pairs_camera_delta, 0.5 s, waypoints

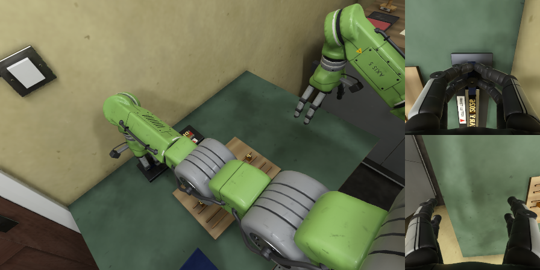R 360 -94 726, 16 60 79, -81 54 -25, 126, tips 18 -74 147, 18 74 147, -18 74 147, -18 -74 147. L -184 91 803, 10 64 77, -62 -56 55, 0, tips 19 10 143, 18 -6 142, -18 -17 146, -18 17 146. Base. Camera 703, -16 -60 -79

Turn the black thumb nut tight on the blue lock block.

R: position x=+0 y=+0 z=+0 | L: position x=-3 y=-14 z=+10 rotation rx=+9.4 ry=+35.9 rz=+48.3 grip=+15 thumb thumb_x=+0 thumb_y=+6 thumb_z=+3 index index_x=+0 index_y=-10 index_z=+5 middle middle_x=+0 middle_y=+2 middle_z=+0 ring ring_x=+0 ring_y=-2 ring_z=+1 | base forward=+0 left=+0 turn_left=+0.0
